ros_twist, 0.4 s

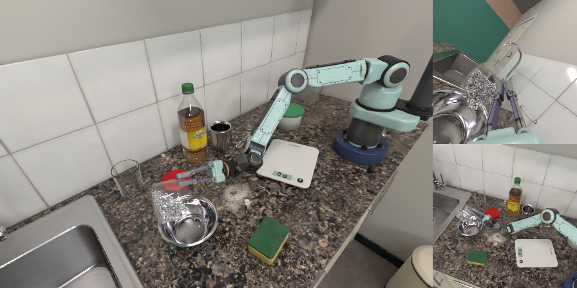R 628 -176 1060, 96 -22 19, -28 -52 81, 4. Camera 812 175 1432, -52 -63 -58, -75 66 -4

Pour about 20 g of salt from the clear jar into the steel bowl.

twist: {linear: {x: -0.004, y: 0.018, z: 0.001}, angular: {x: -0.16, y: -0.06, z: -0.02}}
gripper: {position: 0.000}
